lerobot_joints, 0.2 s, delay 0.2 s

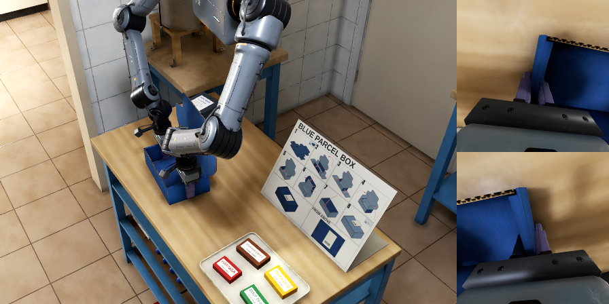R joints 39 27 -108 86 -41 -41 -42, 231 -127 15, 0 -1 -100, 0 -100 1, 14. L joints 37 26 -103 87 -46 -44 -41, 231 108 28, 0 2 -100, 0 -100 -2, 14. Torso joints 674. Base. Camera 659 1280 1282, -34 -68 -65, -89 45 0
{"right_j1.pos": 38.9, "right_j2.pos": 27.2, "right_j3.pos": -107.7, "right_j4.pos": 86.2, "right_j5.pos": -41.2, "right_j6.pos": -41.2, "right_j7.pos": -42.3, "right_grip.pos": 14, "left_j1.pos": 37.4, "left_j2.pos": 25.8, "left_j3.pos": -103.4, "left_j4.pos": 87.4, "left_j5.pos": -46.2, "left_j6.pos": -44.4, "left_j7.pos": -40.6, "left_grip.pos": 15, "t1.pos": 673.6, "forward.pos": 0.0, "left.pos": 0.0, "turn_left.pos": 0.0}

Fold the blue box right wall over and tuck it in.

{"right_j1.pos": 38.6, "right_j2.pos": 26.6, "right_j3.pos": -107.8, "right_j4.pos": 85.4, "right_j5.pos": -41.3, "right_j6.pos": -41.4, "right_j7.pos": -42.2, "right_grip.pos": 11, "left_j1.pos": 36.7, "left_j2.pos": 24.6, "left_j3.pos": -104.5, "left_j4.pos": 84.4, "left_j5.pos": -43.8, "left_j6.pos": -43.8, "left_j7.pos": -42.3, "left_grip.pos": 11, "t1.pos": 671.9, "forward.pos": -0.1, "left.pos": 0.0, "turn_left.pos": 0.0}
